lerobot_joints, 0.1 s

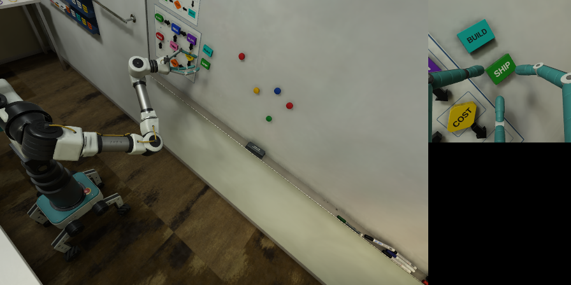R joints 66 27 -54 105 -21 -91 -139, 796 -225 1155, 90 -44 -5, -22 -36 -91, 54, tips 0 -33 199, 29 17 200, -29 17 199. Torso joints 254. Base. Camera 22 -830 1819, 55 26 -79, 63 -76 19
{"j1.pos": 66.3, "j2.pos": 26.7, "j3.pos": -54.4, "j4.pos": 104.9, "j5.pos": -21.4, "j6.pos": -91.2, "j7.pos": -139.5, "grip.pos": 31, "thumb_x.pos": 0.0, "thumb_y.pos": -33.2, "thumb_z.pos": 199.3, "index_x.pos": 28.8, "index_y.pos": 16.9, "index_z.pos": 199.9, "middle_x.pos": -29.0, "middle_y.pos": 17.2, "middle_z.pos": 199.2, "t1.pos": 253.8, "forward.pos": 0.0, "left.pos": 0.0, "turn_left.pos": 0.0}

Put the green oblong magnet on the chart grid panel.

{"j1.pos": 66.3, "j2.pos": 27.0, "j3.pos": -54.2, "j4.pos": 104.0, "j5.pos": -21.7, "j6.pos": -90.8, "j7.pos": -138.9, "grip.pos": 31, "thumb_x.pos": 0.0, "thumb_y.pos": -33.1, "thumb_z.pos": 199.3, "index_x.pos": 28.9, "index_y.pos": 16.9, "index_z.pos": 199.8, "middle_x.pos": -29.2, "middle_y.pos": 17.4, "middle_z.pos": 199.2, "t1.pos": 253.8, "forward.pos": 0.0, "left.pos": -0.1, "turn_left.pos": 0.0}
